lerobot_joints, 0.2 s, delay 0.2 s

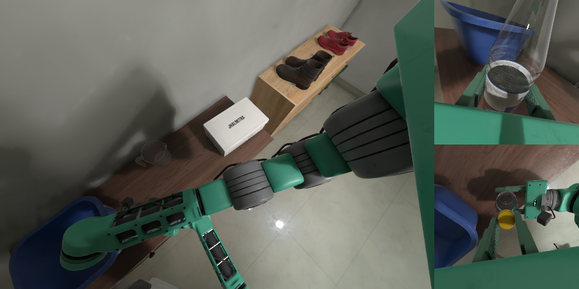R joints -38 13 65 17 141 116 -122, 460 120 208, 0 0 -100, -86 -52 0, 30. L joints -36 3 -25 93 71 64 90, 486 129 84, 93 34 -17, 34 -94 0, 60. Torso joints 480. Base. Camera 218 -53 827, 12 -34 -93, -95 -33 0
{"right_j1.pos": -37.6, "right_j2.pos": 13.0, "right_j3.pos": 64.5, "right_j4.pos": 17.2, "right_j5.pos": 141.4, "right_j6.pos": 116.2, "right_j7.pos": -122.3, "right_grip.pos": 29, "left_j1.pos": -35.8, "left_j2.pos": 2.8, "left_j3.pos": -25.0, "left_j4.pos": 92.7, "left_j5.pos": 70.8, "left_j6.pos": 64.2, "left_j7.pos": 89.6, "left_grip.pos": 57, "t1.pos": 480.0, "forward.pos": 0.0, "left.pos": 0.0, "turn_left.pos": 0.0}

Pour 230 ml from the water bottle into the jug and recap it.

{"right_j1.pos": -37.7, "right_j2.pos": 13.3, "right_j3.pos": 66.2, "right_j4.pos": 15.0, "right_j5.pos": 141.3, "right_j6.pos": 115.8, "right_j7.pos": -144.3, "right_grip.pos": 21, "left_j1.pos": -35.8, "left_j2.pos": 2.8, "left_j3.pos": -25.1, "left_j4.pos": 92.7, "left_j5.pos": 70.8, "left_j6.pos": 64.1, "left_j7.pos": 89.7, "left_grip.pos": 54, "t1.pos": 480.3, "forward.pos": 0.1, "left.pos": 0.0, "turn_left.pos": 0.0}
